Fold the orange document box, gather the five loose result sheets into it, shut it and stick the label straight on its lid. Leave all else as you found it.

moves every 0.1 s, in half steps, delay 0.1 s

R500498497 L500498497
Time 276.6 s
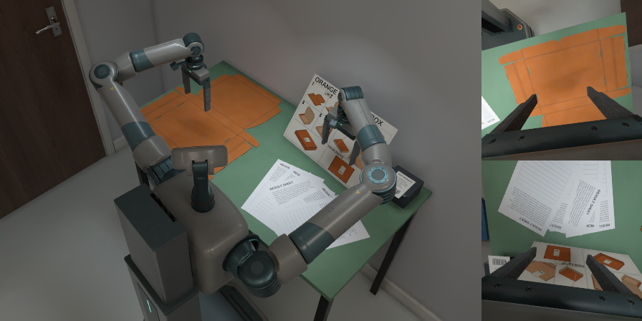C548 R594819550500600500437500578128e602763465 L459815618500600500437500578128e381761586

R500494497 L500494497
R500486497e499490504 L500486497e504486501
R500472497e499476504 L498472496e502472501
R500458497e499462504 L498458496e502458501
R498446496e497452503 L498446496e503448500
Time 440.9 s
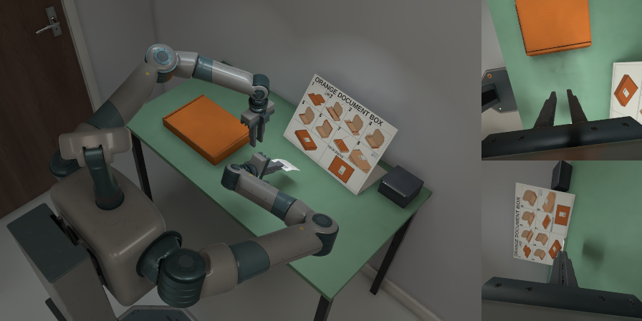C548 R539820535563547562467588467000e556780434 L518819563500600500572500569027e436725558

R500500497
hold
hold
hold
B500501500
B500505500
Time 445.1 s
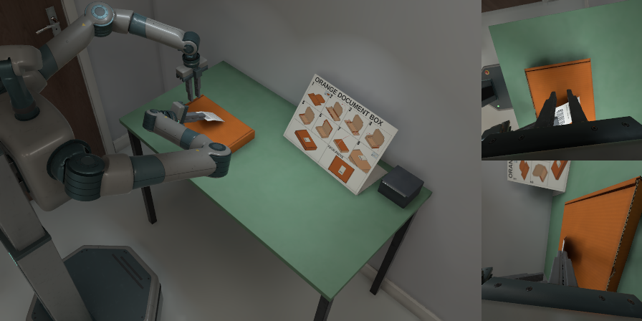C548 R464829612564547561467588467000e480787511 L454822633500600500572500569027e373729631

R483540483 L574558439
R486540488e494520495 L561574449
R489536491 L546584463
R494524495 L526580478e538566464
L511564491e522548477
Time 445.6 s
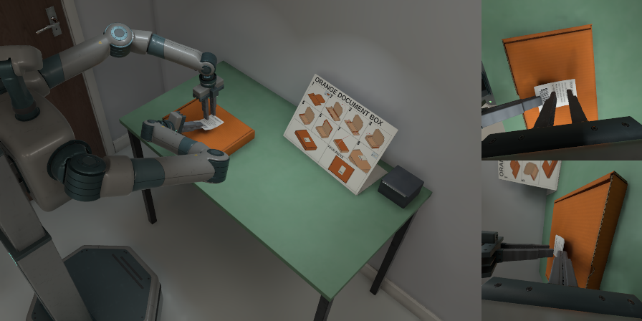C548 R461840609564547562467588468000e478793509 L471839620499600500572501570027e389742618

L500536497
hold
R497494497500500500500
hold
hold
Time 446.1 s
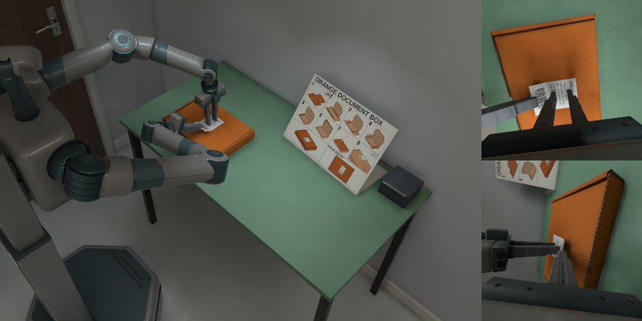C548 R461841609563547561466588467000e478794509 L472844619500600500572500570027e392747616

R484484484501500498510
R472474471 L496510499
R466466453497500503500 L497500500
R475462443495500506500 L496490502
R497464441491500508500 L494476501
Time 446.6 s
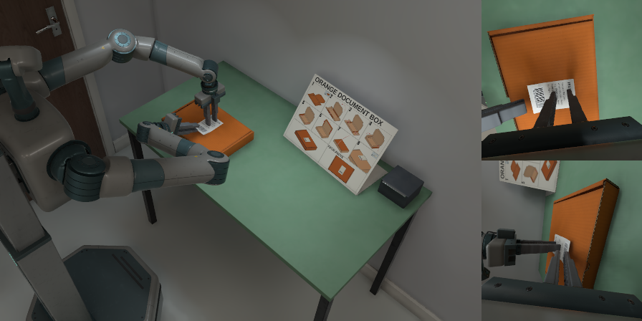C548 R457837603563548561465588467010e478794508 L472845619500600500572500569027e392747616

R512468439488500511500e536466460 L489466491
R524470437487500513500 L469474472
R530470439486502514500 L452492455
R536474441484502516500 L457520461
R539476444484500516500 L475534480e500514503
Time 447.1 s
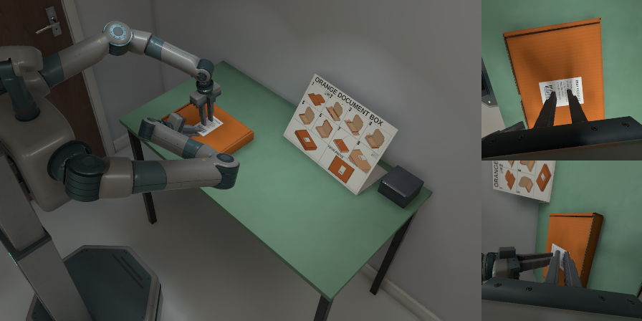C548 R461830589558559556457580459010e486787499 L467841614500600501572499570027e388741619

R542478444484500516500 L492532494
R541480448486500514500 L497512497
R527484465491500511500 L498482499
L498460499
R501498496 L500458500
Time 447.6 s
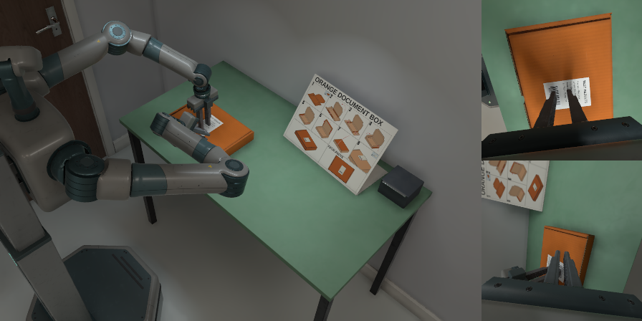C548 R470826579551570550450571451010e494779485 L465844613500600500572500570027e387741620

hold
L496492499
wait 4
R497498500
R496498502
hold
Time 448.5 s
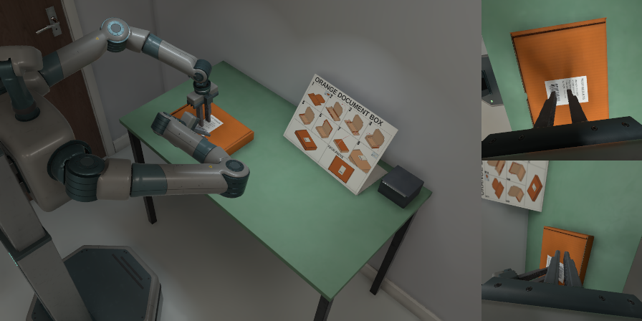C548 R470826579550571550449571451010e494778484 L465839612500600500572500570027e387739621

hold
hold
R513486487492500506540 L473460514500500500540
R529474475486500514540 L446424533500500500540e452442536
R538462467482500519540 L417408553500500500540e424426554
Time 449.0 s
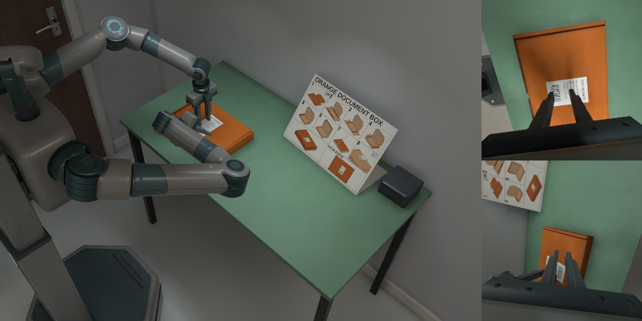C548 R472825578549573548448568449033e494778484 L463836614500600500572500570054e385738622

R537462465482500519540 L399422559500500500523e409436559
R539462465482500519533 L388440566e399450562
R541464466481500520500 L386450571e393462559
R541464464481500520500 L383456574e390468554
R538464467482500519500 L388460568e396474546
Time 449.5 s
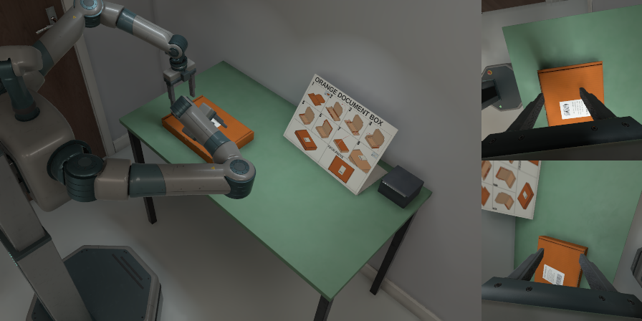C548 R481817570537586536439551440090e498766474 L441821628501600501572499570090e364722635

R525474476488500514500 L420472546
hold
L489498504
hold
hold
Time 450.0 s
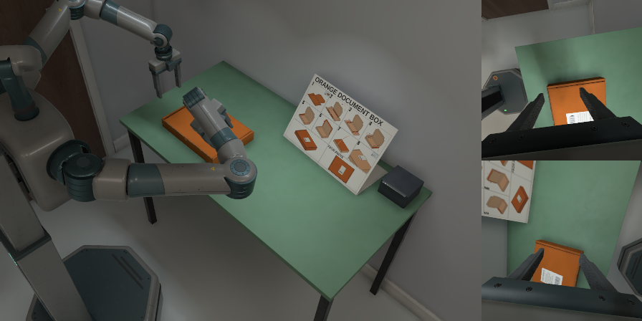C548 R485814566530591530435542437090e500760469 L428816636501600500572499570090e348718641

hold
hold
hold
hold
L498498499
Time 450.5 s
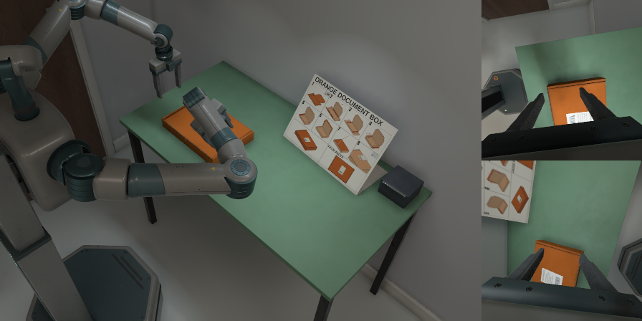C548 R485814566530591530435542437090e500760469 L428816636500600500572500570090e348718641

hold
hold
hold
hold
hold
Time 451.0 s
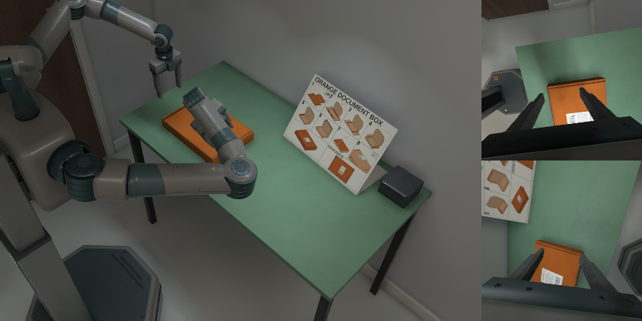C548 R485814566530591530435542437090e500760469 L428816636500600500572500570090e348718641

done
